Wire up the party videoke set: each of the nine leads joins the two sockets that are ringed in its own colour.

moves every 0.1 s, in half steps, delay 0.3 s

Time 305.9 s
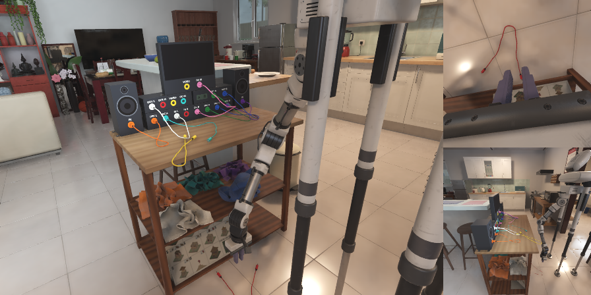C523 R508723449498600503418500443018e549593488

R500536500e499536502
R500546500e501544498
R500554500e500550493
R500556500e499550492
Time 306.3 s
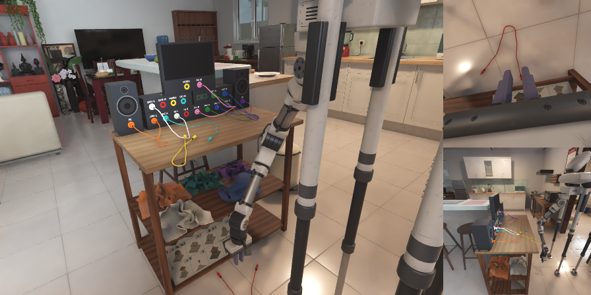C523 R508726449498600503418500443018e549596488

R501550498e500546497
R500546500e501546498
R500542500e502544501
R500544500e500544500
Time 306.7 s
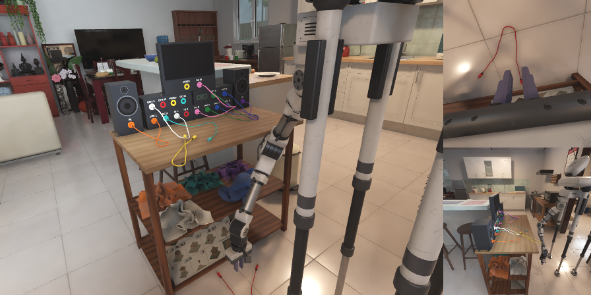C523 R508736449499600503418500443018e549606487

R500542500e500542503
R500544500e500544500
R500542500e500542503
R500546500e500544500
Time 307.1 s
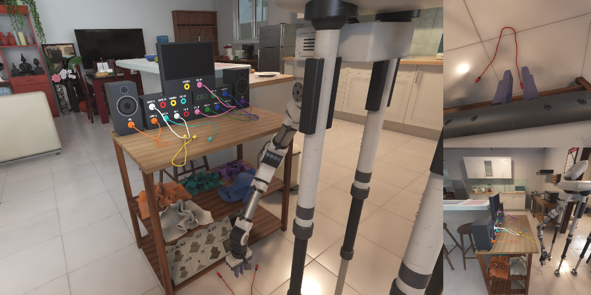C523 R508745449499600503418500443018e549615487

R500544500e500544503
R500546500e500546500
R500546500e500546500
R500548500e501546498
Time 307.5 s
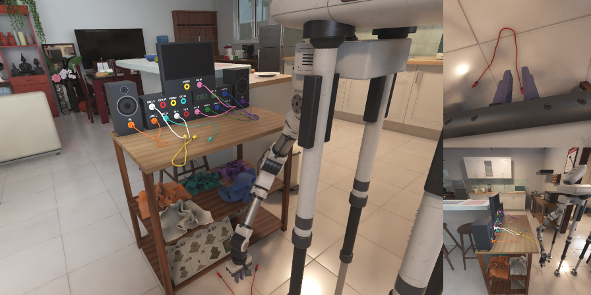C523 R508754449498600503418500443018e549624487

R500546500e500546500
R500544500e500546500
R500544500e499544502
R500544500e500546500
